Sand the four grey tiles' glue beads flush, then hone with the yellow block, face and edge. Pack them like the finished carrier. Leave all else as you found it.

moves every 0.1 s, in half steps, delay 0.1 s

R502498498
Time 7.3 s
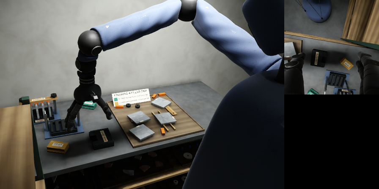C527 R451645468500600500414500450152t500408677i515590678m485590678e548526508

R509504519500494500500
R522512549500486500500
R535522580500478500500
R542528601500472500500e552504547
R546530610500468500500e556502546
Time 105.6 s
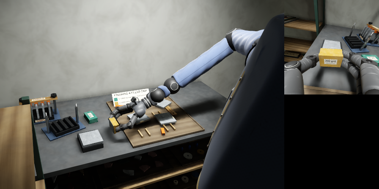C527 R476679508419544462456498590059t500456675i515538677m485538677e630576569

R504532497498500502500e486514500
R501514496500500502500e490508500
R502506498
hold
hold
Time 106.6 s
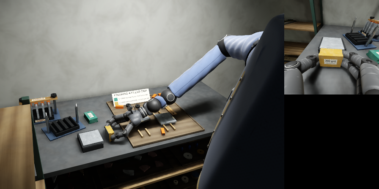C527 R467687504418542461457500590059t500456675i515538677m485538677e617583569

R475496484
R491496491
hold
hold
R506496475e496500501
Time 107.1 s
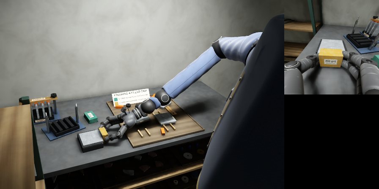C527 R463687502418543461457500590059t500456675i515538677m485538677e614584569

R513496466e498500500
R493496505t500525495i500479495m500482497
R477496544
R491496509
R516498457
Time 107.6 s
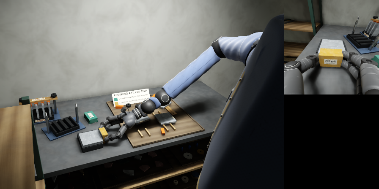C527 R462687503418543461457500590060t500456676i515538677m485538678e613583569

R504496485500502500500e498500500
R481494535
R493496507
R518498457
R504496485
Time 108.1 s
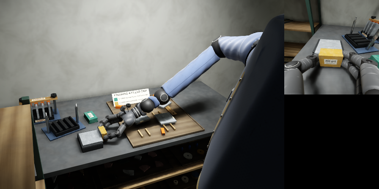C527 R464687500418543462458500591060t500456676i515538677m485538678e614584569

R481494535e492494501
R493496505e494496501
R515498455e500506498
R503498483e500502500
R481496533
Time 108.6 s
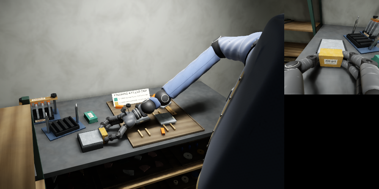C527 R463687500418543462458500591060t500456676i515538677m485538678e613583569

R493496507
R516498457
R504496485
R481494533e490494502
R493496505e494496501
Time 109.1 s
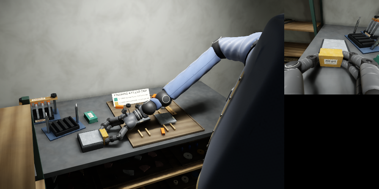C527 R463687502418543462458500591060t500456676i515538677m485538678e613583569

R515498455e504506499
R503496483e500502500
R481494533
R493496505
R517500455
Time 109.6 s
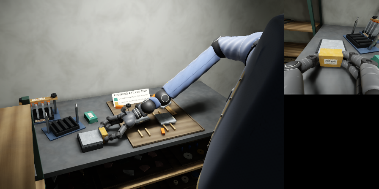C527 R461687504418543462458500591060t500456676i515538677m485538678e613583569

R503498483
R481494533e490494502
R493494507
R516498457
R503498483
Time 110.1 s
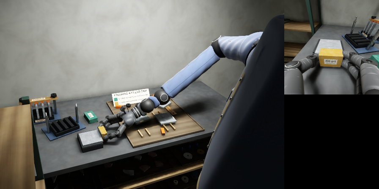C527 R463687502418543462458500591060t500456676i515538677m485538678e614583569

R481494533
R493496507e494496501
R516498457
R504496485
R481496533
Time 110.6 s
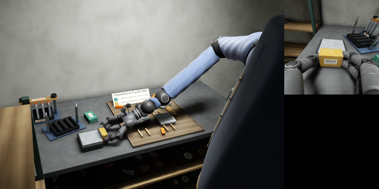C527 R464687499418543462458500591060t500456676i515538677m485538678e614583569

R493496507
R516496457e504504499
R504496485e496498501
R481496533
R493496505
